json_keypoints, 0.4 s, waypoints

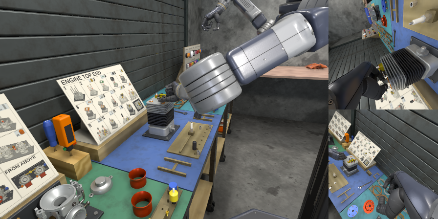R 460 -443 465, -6 17 -98, 94 34 0, 12, tips 17 28 106, 18 66 108, 7 44 74, -10 41 66, -21 39 59. L 580 9 185, 93 3 -37, -3 100 0, 0, tips 16 -40 122, 16 -56 125, 7 -45 63, -10 -42 56, -22 -42 51. Base. Camera 231 735 457, 39 -84 -37, -91 -41 -4
{"right": {"points": [466.9, -462.8, 583.3, 444.3, -448.3, 465.2, 474.9, -437.4, 465.1], "thumb": [17.0, 27.5, 106.4], "index": [17.9, 66.2, 108.3], "middle": [6.5, 43.7, 74.2], "ring": [-9.5, 40.7, 65.7], "little": [-21.4, 39.0, 59.3]}, "left": {"points": [468.1, 5.4, 229.0, 579.2, 19.3, 184.7, 579.9, -0.7, 184.7], "thumb": [15.6, -40.0, 121.9], "index": [16.2, -55.7, 124.8], "middle": [6.9, -45.3, 63.1], "ring": [-10.5, -42.5, 56.0], "little": [-22.0, -41.7, 51.0]}, "base": [0.0, 0.0, 0.000]}

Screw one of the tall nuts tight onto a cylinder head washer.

{"right": {"points": [465.4, -462.1, 584.0, 443.0, -447.7, 465.9, 473.7, -436.7, 465.9], "thumb": [17.6, 26.9, 106.8], "index": [17.1, 67.0, 108.2], "middle": [6.6, 43.7, 74.3], "ring": [-9.5, 40.7, 65.9], "little": [-21.3, 39.0, 59.4]}, "left": {"points": [464.2, 37.3, 230.2, 573.9, 17.0, 184.8, 568.5, -2.2, 184.7], "thumb": [20.5, -73.4, 103.2], "index": [25.1, -17.0, 99.5], "middle": [6.8, -44.8, 63.2], "ring": [-10.7, -42.7, 55.6], "little": [-21.6, -41.6, 51.0]}, "base": [-0.1, -0.1, 0.000]}
